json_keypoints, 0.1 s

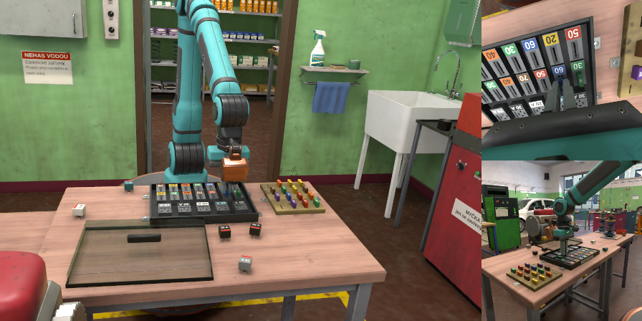R 550 -167 47, 0 0 -100, 44 90 0, 7. Camera 1367 -802 532, -72 60 -36, 62 78 7
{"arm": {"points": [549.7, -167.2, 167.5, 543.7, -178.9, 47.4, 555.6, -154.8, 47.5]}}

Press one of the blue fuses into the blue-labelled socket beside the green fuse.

{"arm": {"points": [550.5, -167.6, 158.9, 546.1, -176.4, 38.9, 554.9, -158.5, 38.9]}}
